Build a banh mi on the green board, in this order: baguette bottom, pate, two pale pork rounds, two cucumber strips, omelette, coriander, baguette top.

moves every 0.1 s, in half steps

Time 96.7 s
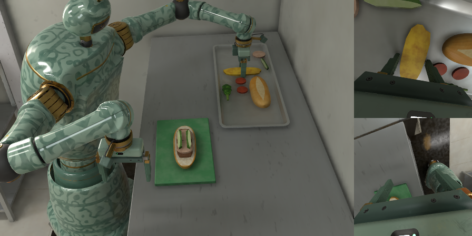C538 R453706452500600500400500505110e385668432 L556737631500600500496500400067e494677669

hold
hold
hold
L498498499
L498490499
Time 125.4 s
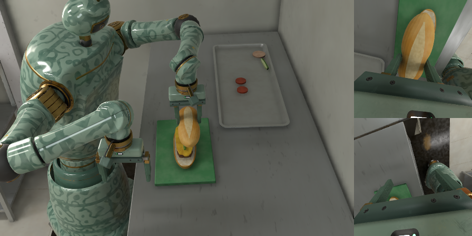C538 R453706452500600500400500505110e385668432 L495711516501600501400501498057e499661588

L473502475
L487502487
hold
hold
L499498502
hold
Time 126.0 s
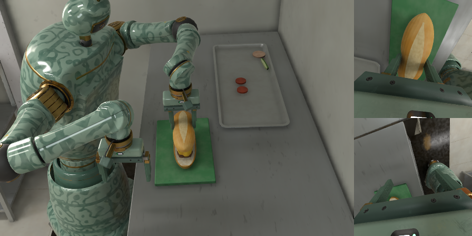C538 R453706452500600500400500505110e385668432 L491712512501600500400501498057e497661585

hold
hold
L499498502
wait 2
L499508502499500502500
L500520500
L500526500
L500526500500498500500
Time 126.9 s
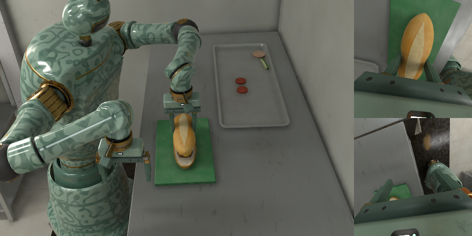C538 R453706452500600500400500505110e385668432 L492715512500600500400500498057e498664585

L499522502
L499516502
L499510502
L500504500500500500522
L500502500e503512499
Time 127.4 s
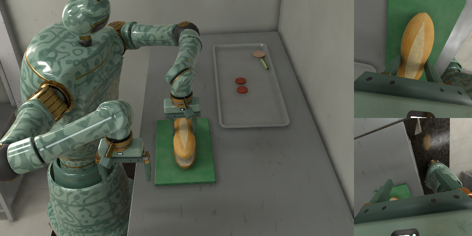C538 R453706452500600500400500505110e385668432 L492719512499600500400499497071e499666585

Le502506501
hold
hold
hold
hold
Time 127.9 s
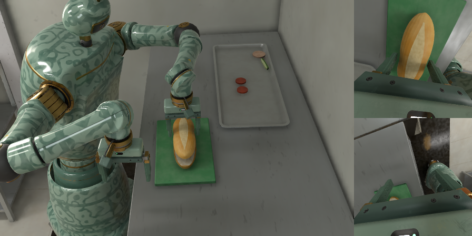C538 R453706452500600500400500505110e385668432 L492720512499600500400499497079e499667585

L499480502
L498460503499500497531
L502438513
L505428526500500500500
L511430551
